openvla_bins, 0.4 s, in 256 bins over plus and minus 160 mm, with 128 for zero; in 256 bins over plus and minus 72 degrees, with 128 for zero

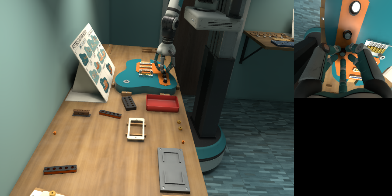R 95 -161 1375, -8 87 48, -76 -37 53, 30, tips 0 -23 147, 23 -7 147, 13 18 146, -14 19 147, -22 -7 147. Base. Camera 600, 7 -87 -49

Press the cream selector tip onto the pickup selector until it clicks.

91 80 166 128 128 128 49 128 128 128 127 128 128 128 128 128 128 128 128 128 128 128 128 128 128
